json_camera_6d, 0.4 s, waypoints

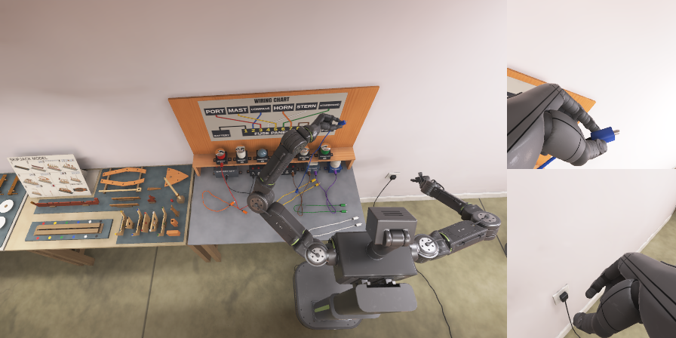R 946 60 1562, -28 0 96, 92 -30 26, 12, tips 13 22 105, 13 57 106, 5 36 62, -9 33 56, -18 33 50. L 318 -169 991, 99 9 12, -2 87 -50, 3, tips 12 -27 104, 13 -48 105, 6 -37 52, -9 -36 47, -18 -35 43. Base. Camera 1538, -6 -50 -87
{"right": {"position": [0.946, 0.060, 1.562], "rotation": [-0.283, -0.955, -0.086, 0.918, -0.296, 0.264], "gripper": 0.012, "thumb": [0.013, 0.022, 0.105], "index": [0.013, 0.057, 0.106], "middle": [0.005, 0.036, 0.062], "ring": [-0.009, 0.033, 0.056], "little": [-0.018, 0.033, 0.050]}, "left": {"position": [0.318, -0.169, 0.991], "rotation": [0.144, -0.490, -0.860, -0.018, 0.868, -0.497], "gripper": 0.003, "thumb": [0.012, -0.027, 0.104], "index": [0.013, -0.048, 0.105], "middle": [0.006, -0.037, 0.052], "ring": [-0.009, -0.036, 0.047], "little": [-0.018, -0.035, 0.043]}, "base": [0.000, 0.000, 0.000]}

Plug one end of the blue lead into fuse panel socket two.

{"right": {"position": [0.945, 0.060, 1.562], "rotation": [-0.279, -0.957, -0.084, 0.921, -0.291, 0.259], "gripper": 0.012, "thumb": [0.013, 0.022, 0.105], "index": [0.013, 0.056, 0.106], "middle": [0.005, 0.036, 0.062], "ring": [-0.009, 0.033, 0.056], "little": [-0.018, 0.032, 0.050]}, "left": {"position": [0.316, -0.186, 0.959], "rotation": [0.108, -0.496, -0.862, 0.014, 0.867, -0.498], "gripper": 0.000, "thumb": [0.015, -0.049, 0.096], "index": [0.017, -0.027, 0.095], "middle": [0.006, -0.038, 0.053], "ring": [-0.008, -0.036, 0.047], "little": [-0.018, -0.035, 0.043]}, "base": [0.000, 0.000, -0.001]}
